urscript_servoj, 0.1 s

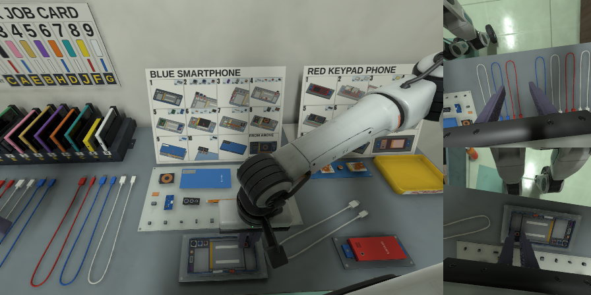R joints 92 35 -113 133 -104 73 -68, 288 -120 30, 0 0 -100, 22 98 0, 13. L joints 118 73 -114 113 98 -90 26, 397 365 165, 0 0 -100, 20 98 0, 60. Torso joints 360. Base. Camera 147 -21 526, 66 -18 -73, -26 -97 0
servoj([1.6008, 0.6153, -1.9743, 2.3127, -1.8238, 1.2700, -1.1886]) # right
rq_move(229) # right
servoj([2.0615, 1.2794, -1.9964, 1.9686, 1.7162, -1.5628, 0.4600]) # left
rq_move(136) # left
set_torso([0.360])
set_base([0.000, 0.000, 0.0000])

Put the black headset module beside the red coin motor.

servoj([1.6245, 0.6858, -1.9581, 2.2765, -1.7765, 1.2739, -1.2100]) # right
rq_move(217) # right
servoj([2.0616, 1.2787, -1.9962, 1.9688, 1.7164, -1.5631, 0.4608]) # left
